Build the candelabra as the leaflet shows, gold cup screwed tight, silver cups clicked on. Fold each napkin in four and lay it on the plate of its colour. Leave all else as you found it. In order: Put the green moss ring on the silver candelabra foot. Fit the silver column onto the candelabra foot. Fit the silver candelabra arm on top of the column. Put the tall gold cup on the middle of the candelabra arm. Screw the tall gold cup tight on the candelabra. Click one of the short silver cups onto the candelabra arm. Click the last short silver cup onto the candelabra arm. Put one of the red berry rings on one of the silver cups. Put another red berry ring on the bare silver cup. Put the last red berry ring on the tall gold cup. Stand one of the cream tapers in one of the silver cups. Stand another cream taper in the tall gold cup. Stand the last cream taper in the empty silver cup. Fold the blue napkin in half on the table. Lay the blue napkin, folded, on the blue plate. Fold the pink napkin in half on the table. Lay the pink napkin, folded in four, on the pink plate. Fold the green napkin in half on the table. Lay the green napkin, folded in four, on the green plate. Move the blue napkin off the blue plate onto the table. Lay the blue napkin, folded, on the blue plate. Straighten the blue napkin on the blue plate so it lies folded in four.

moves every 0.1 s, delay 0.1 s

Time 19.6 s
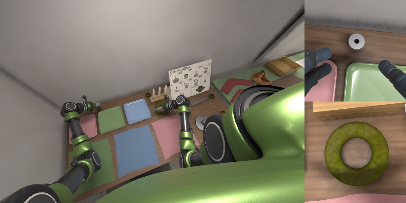C558 R523704367483589543593500536126t500410636i512589638m488589637e549656263 L382697360482587546593500537062t500540645i512461647m488461647e425648257 E480558

R497524509497500499500 L495529515
R497525508 L495529515
R498524506 L496528513
R499522504 L497525511
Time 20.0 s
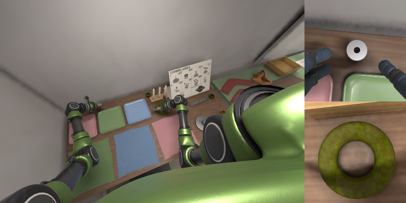C558 R522712370484590540593500536126t500410636i512589638m488589637e549656268 L380707365482587546593500537062t500540645i512461647m488461647e422645262 E480558

R499516502 L498520507
R499511501 L499514504
R500506500
hold
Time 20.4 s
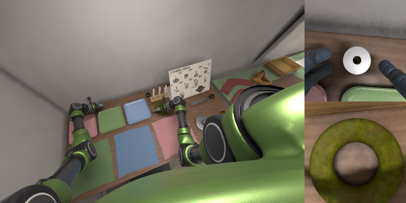C558 R522718371484591539593500536126t500410636i512589638m488589637e549656270 L379713368482587546593500537062t500540645i512461647m488461647e419642267 E480558

hold
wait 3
L500499500
hold
hold
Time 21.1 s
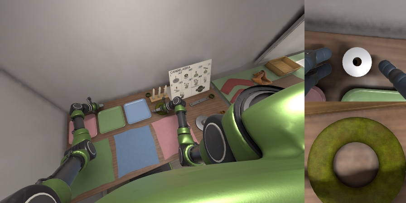C558 R522719371484591539593500536126t500410636i512589638m488589637e549656270 L379715369482587546593500537062t500540645i512461647m488461647e419642267 E480558

hold
Rt500504503i500494504m500495504 Lt500496500i500504500m500504500
Rt500505503i500493504m500494504 Lt500495500i500505500m500505500
Rt500505503i500493504m500494504 Lt500495500i500505500m500505500
Rt500504503i500494504m500493504 Lt500495500i500505500m500505500
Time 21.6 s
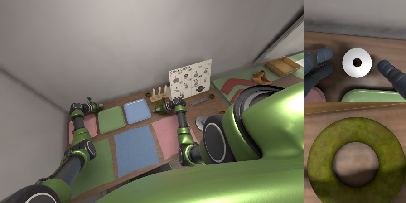C558 R522719371484591539593500536126t500413638i512585640m488586640e549656270 L379715369482587546593500537057t500537646i512464647m488464647e419642267 E480558

Rm500494504 Lt500495500i500505500m500505500
Rt500503502i500496502m500495503 Lt500495500i500505500m500505500
Rt500505503i500494503m500495503 Lt500495500i500505500m500505500
Rt500505503i500494503m500494503 Lt500495500i500505500m500505500
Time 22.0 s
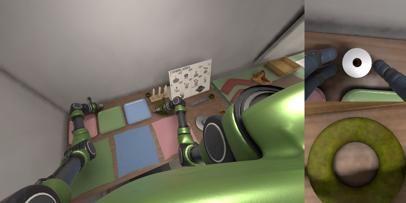C558 R522719371484591539593500536126t500417641i512580644m488579644e549656270 L379715369482587546593500537046t500532646i512469647m488469647e419642267 E480558

Ri500496502m500494502 Lt500495500i500505500m500505500
Rt500504502i500496501m500495501 Lt500495500i500505500m500505500
Rt500505502i500494501m500495501 Lt500495500i500505500m500505500
Ri500494500m500495500 Lt500495500i500505500m500505500
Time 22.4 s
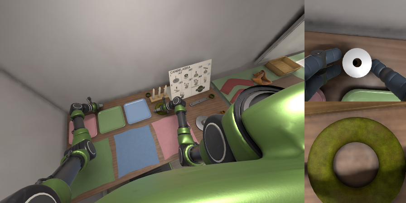C558 R522719371484591539593500536126t500422644i512574646m488573646e549656270 L379715369482587546593500537035t500526646i512475647m488475647e419642267 E480558

Rt500503501i500495500m500495500 Lt500495500i500505500m500505500
Ri500501500m500496500 Lt500495500i500505500m500505500
Rt500505502i500497501m500498501 Lt500495500i500505500m500505500
Rt500512504i500492502m500494502 Lt500500499i500505500m500505500
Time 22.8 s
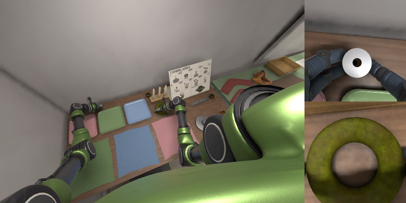C558 R522719371484591539593500536126t500425645i512569646m488568646e549656270 L379715369482587546593500537024t500521646i512480647m488480647e419642267 E480558

Rt500518505i500486503m500488503 Lt500501500i500501500m500505500
Rt500518505i500486503m500486503 Lm500505500
Ri500485503m500485503 Lm500505500
Lt500494498i500505498m500503498
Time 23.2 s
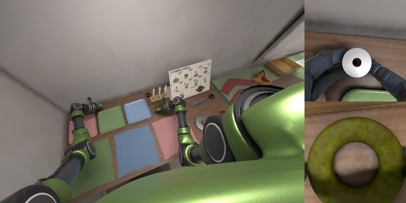C558 R522719371484591539593500536124t500428646i512569646m488569647e549656270 L379715369482587546593500537021t500521646i512482647m488485647e419642267 E480558

Lt500490496i500508497m500505497
Lt500492497i500506498m500503498
Lt500492497i500507498m500505498
Lt500491497i500508498m500506498
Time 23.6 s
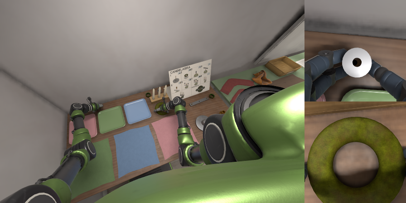C558 R522719371484591539593500536123t500428646i512569646m488568647e549656270 L379715369482587546593500537018t500519645i512483646m488486646e419642267 E480558

Li500509498m500507498
Li500509497
hold
hold
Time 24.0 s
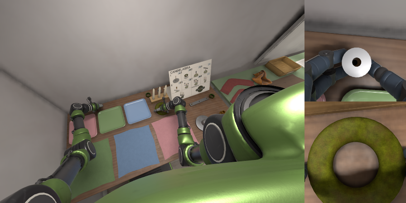C558 R522719371484591539593500536123t500428646i512569646m488568647e549656270 L379715369482587546593500537018t500519645i512483647m488486646e419642267 E480558

R500497499 L501494499
R500493499 L501489499
R500487499 L501479498
R500481498 L503471496
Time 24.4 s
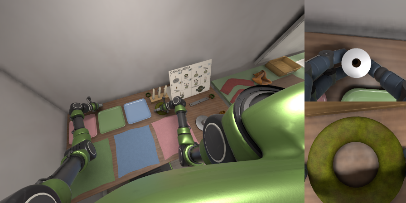C558 R522718371484591539593500536123t500428646i512569646m488568647e549656270 L379713369482587546593500537017t500519645i512483647m488487646e419642267 E480558

R500477496 L511469490500502500500t500490497i500509497
R499474492 L519472483500505500500t500488496i500510496m500507497
R498476486 L527481476500509500500t500487495i500512496m500509497
R497479479 L532487472500512500500t500486495
